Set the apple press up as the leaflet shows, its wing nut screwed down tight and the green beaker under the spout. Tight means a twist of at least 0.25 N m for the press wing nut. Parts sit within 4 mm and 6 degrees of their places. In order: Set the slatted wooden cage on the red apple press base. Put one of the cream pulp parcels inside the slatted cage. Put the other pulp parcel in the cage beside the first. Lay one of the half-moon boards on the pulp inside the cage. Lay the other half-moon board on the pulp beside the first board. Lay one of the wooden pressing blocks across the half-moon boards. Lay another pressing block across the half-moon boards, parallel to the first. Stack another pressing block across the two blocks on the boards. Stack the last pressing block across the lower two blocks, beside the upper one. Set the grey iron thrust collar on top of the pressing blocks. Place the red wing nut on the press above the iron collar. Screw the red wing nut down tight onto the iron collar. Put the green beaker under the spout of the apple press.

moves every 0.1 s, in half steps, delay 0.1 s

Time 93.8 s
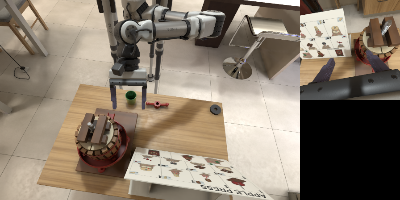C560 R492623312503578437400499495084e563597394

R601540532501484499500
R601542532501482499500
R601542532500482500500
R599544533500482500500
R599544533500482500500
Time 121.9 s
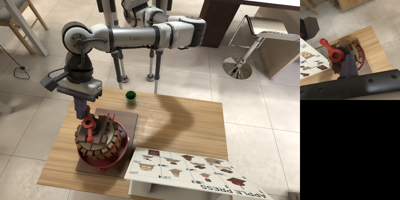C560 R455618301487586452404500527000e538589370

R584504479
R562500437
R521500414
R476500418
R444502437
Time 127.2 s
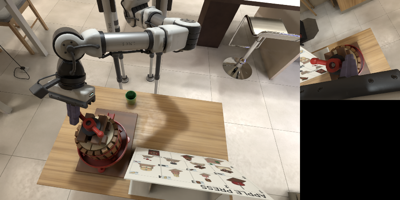C560 R448618295487587452404501528000e533590366

R516458529503504500500
R529472558503512500540
R538506576503520500540
R542536584504524499540
R541552585504528499540
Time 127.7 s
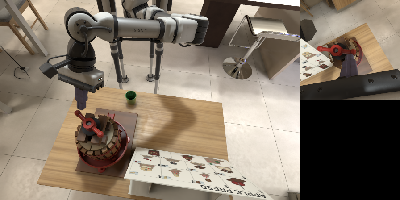C560 R455613308482588456407500538000e540588372

R540556583504530499540e569560545
R540558583506532497540e562562546
R538562582506534497540e558564550
R538566582504536496540e552568553
R537568581504536496528
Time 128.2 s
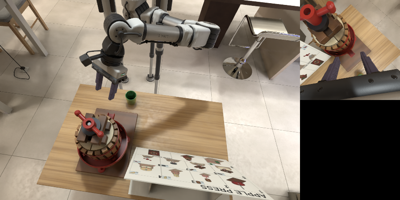C560 R466628330472589465422500563062e558603385

R537570578506534497500
R536572573506534497500
R534574572504534496500
R533576568504530496500
R529578558504526496500
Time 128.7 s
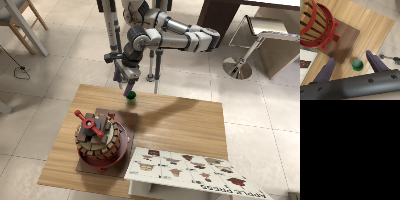C560 R475647350465591478446499584083e570622402

R524578549503524497500
R517570536501518499500
R512558524500512497500
R508544514500508497500
R504532507501506499500
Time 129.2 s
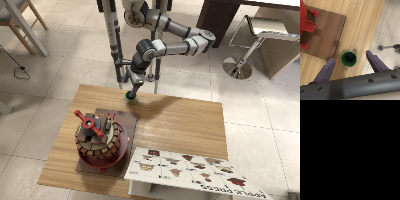C560 R480666360464592485461499592083e573636417

R500518503
hold
hold
hold
R505520487499500501500
R508542476496500504500e494536517
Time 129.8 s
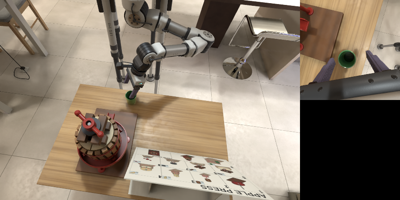C560 R480669361464592487463499593083e573638419

R505556482e492542521
R502556493e494534520
R500546500
R501534501
R500518500
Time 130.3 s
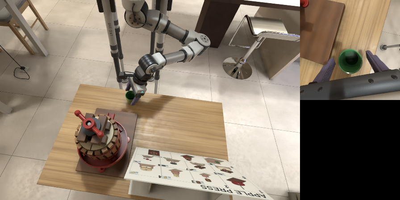C560 R481682357462591485463500593083e571647423

R500506500
hold
R500500500500500500468
hold
hold
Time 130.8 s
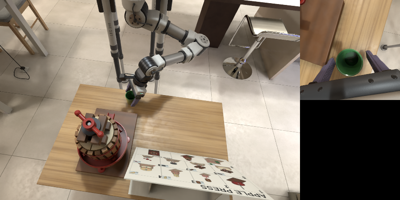C560 R481685357462591485463500593082e571648424

hold
hold
hold
R500496500
R497478497500498500493
R493460493500496500504
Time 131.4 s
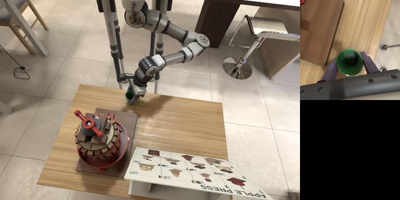C560 R481684357462591485463500593057e571648424

R485456487500484500500
R480462478500472500500
R475472474500464500500
R474482472499462501500
R474488472499464501500
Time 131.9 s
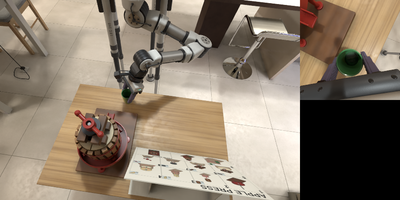C560 R477675353466592479446500584057e570643414

R474492472500464500500
R474496472500462500500
R474498472499462501500e474506448
R477502475499464501500
R478508477500468500500
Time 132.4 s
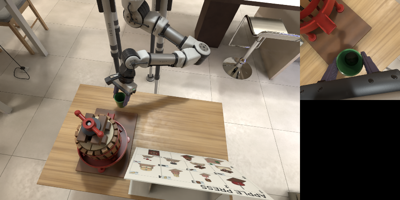C560 R470673345476592468420500560057e565642399

R480512478500472500500
R482514481500476500500
R488516490500482500500
R493516496500490500500
R499510499499494501500
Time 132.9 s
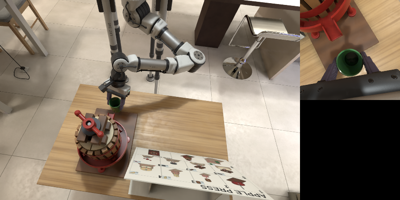C560 R465676340485592463408500539057e558644389

hold
R500500500500500500500
hold
R500500497
R499500487
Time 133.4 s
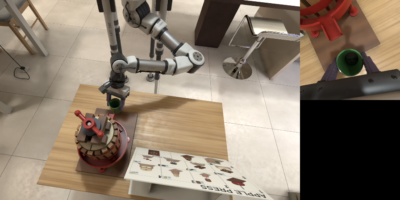C560 R465678340485591462407500537057e557644389

R498502474
R497504465
R496506460
R496508463
R497508470500502500500
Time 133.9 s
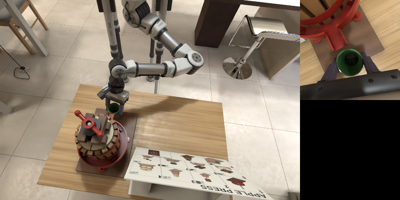C560 R464679333485592463407500537057e556644387

R498508480
R500506489
R499504496
R500502500500500500514
R500502500
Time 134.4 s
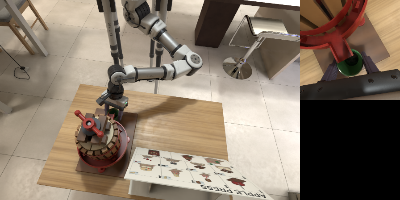C560 R464681328485592463407500537057e554644385

hold
hold
hold
hold
R501496501
R504480510
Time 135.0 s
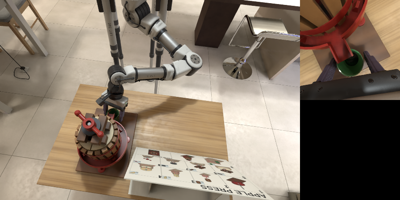C560 R464681328485592463407500537071e554644385

R506458519
R510434526
R512418530500500500519
R509412530
R505414526
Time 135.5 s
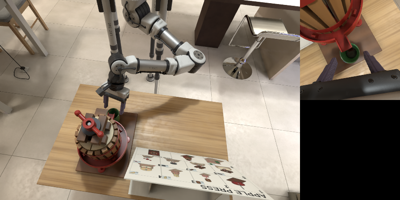C560 R466668333485591462407500537071e557638385

R502426520
R502440514e498470489
R502456511e493480490
R501470507
R500484503
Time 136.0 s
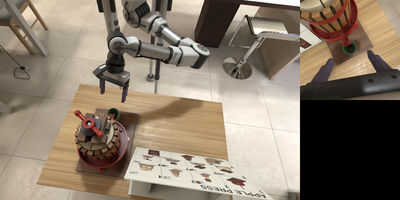C560 R467649338485591463407500537090e557629383

hold
R500500500
hold
hold
hold
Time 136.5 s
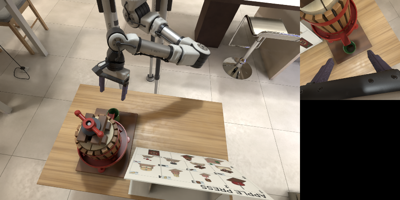C560 R467647339485591463407500538090e557627382

hold
hold
hold
hold
hold
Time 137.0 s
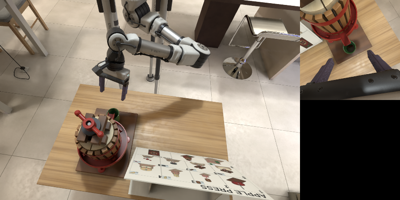C560 R467647339485591463407500538090e557627382

done
